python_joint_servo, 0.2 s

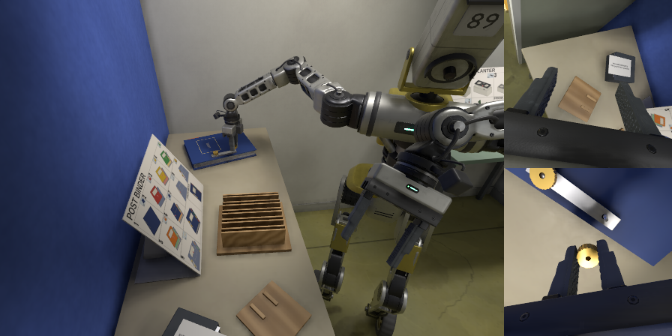R joints 80 143 -112 85 103 -63 -156, -71 -651 889, 2 1 -100, -100 -4 -2, 22. L joints 131 5 -114 85 98 -51 -94, 532 -84 1179, 60 -28 -75, -4 -95 32, 70. Torso joints 438. Base. Camera 863 -138 1540, -74 -34 -59, -40 92 -2
right.servo_j([1.390, 2.500, -1.955, 1.482, 1.802, -1.106, -2.721])
right.gripper.move(0.022)
left.servo_j([2.278, 0.088, -1.982, 1.486, 1.711, -0.891, -1.636])
left.gripper.move(0.070)
torso.move(0.438)
base.move(0.000, 0.000, 0.000)

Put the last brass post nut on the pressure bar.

right.servo_j([1.396, 2.535, -1.964, 1.456, 1.797, -1.102, -2.779])
right.gripper.move(0.000)
